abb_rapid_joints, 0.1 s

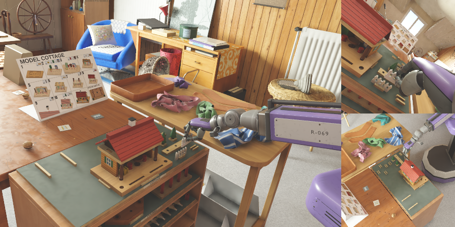R joints -21 73 11 10 -20 -10, 629 254 94, 25 13 -96, 88 39 28, 0, tips 18 55 113, 25 71 124, 7 70 123, -9 31 78, -18 32 70. Torso joints 653. Base. Camera -225 813 692, 80 -42 -43, -42 -90 10
MoveAbsJ [-21.1,72.6,11.4,9.8,-19.7,-10.3], vmax, fine, tool0;
g_MoveTo 0.5;
Set_thumb [18.2,54.9,113.4];
Set_index [24.5,70.8,123.8];
Set_middle [6.7,70.0,123.5];
Set_ring [-8.6,31.3,78.2];
Set_little [-18.3,31.8,70.4];
Set_torso [652.9];
Set_base [0.0,0.0,0.0];

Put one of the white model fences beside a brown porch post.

MoveAbsJ [-27.9,72.0,4.9,-3.3,-18.3,7.6], vmax, fine, tool0;
g_MoveTo 0.0;
Set_thumb [19.3,61.8,108.9];
Set_index [24.0,66.2,123.4];
Set_middle [6.6,67.4,122.8];
Set_ring [-8.6,30.9,77.5];
Set_little [-17.8,32.4,70.1];
Set_base [0.0,-0.1,0.0];
